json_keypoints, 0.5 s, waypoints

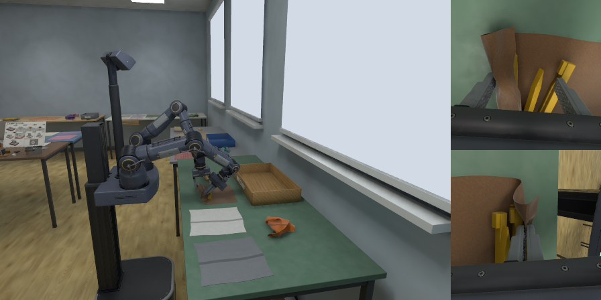R 458 -124 40, -72 -1 -70, -70 0 72, 2. L 453 15 30, 12 -1 -99, 99 1 12, 84. Base. Camera 312 -1622 688, 17 95 -25, 99 -17 0
{"right": {"points": [543.8, -122.5, 124.0, 465.6, -123.7, 32.3, 450.2, -123.8, 48.1]}, "left": {"points": [439.0, 16.1, 148.9, 504.7, 15.4, 35.9, 401.6, 13.9, 23.6]}, "base": [0.0, 0.0, 0.000]}

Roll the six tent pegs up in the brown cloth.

{"right": {"points": [544.4, -122.7, 124.0, 466.7, -123.9, 31.8, 450.1, -124.0, 48.9]}, "left": {"points": [441.7, 17.7, 123.9, 491.9, 19.5, 4.7, 395.0, 19.0, 3.3]}, "base": [-0.1, -0.1, 0.000]}
